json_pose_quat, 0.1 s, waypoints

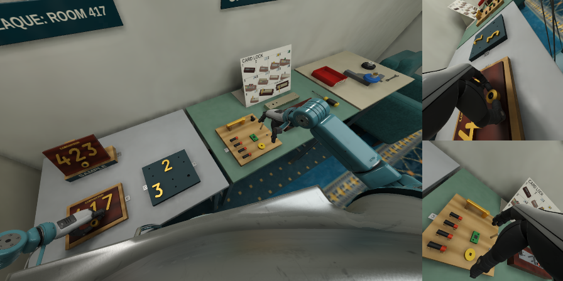R 412 -356 189, 0 0 -100, 100 0 0, 96, tips 15 -12 123, 21 106 124, 4 106 125. L 255 416 21, 0 0 -100, -63 77 0, 13, tips 18 -27 106, 18 -65 107, 7 -45 62. Base. Camera 93 -18 676, 55 -14 -82, -25 -97 0
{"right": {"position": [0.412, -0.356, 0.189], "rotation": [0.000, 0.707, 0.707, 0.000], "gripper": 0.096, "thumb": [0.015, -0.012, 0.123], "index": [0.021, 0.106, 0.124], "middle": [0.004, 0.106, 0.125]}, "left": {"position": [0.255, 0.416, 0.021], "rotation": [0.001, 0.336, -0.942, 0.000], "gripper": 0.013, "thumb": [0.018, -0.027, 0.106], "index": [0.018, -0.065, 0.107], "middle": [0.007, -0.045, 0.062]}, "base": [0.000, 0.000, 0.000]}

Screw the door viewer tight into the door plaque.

{"right": {"position": [0.412, -0.355, 0.189]}, "left": {"position": [0.255, 0.415, 0.020], "rotation": [0.001, 0.198, -0.980, -0.001], "gripper": 0.000, "thumb": [0.017, -0.030, 0.105], "index": [0.018, -0.060, 0.105]}}
